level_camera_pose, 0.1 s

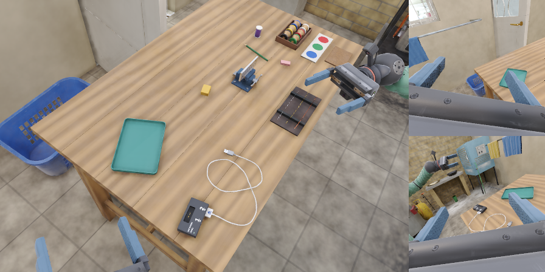R 351 531 521, -89 7 -45, -44 12 89, 110. L -143 464 133, -49 7 87, 80 43 42, 110. Camera 1614, 6 82 58, 100 -8 0
R588633380411507455456512589110 L464616283451507587580543542110

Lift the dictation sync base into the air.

R586634379412509454455511589070 L465616284451508587580542542070
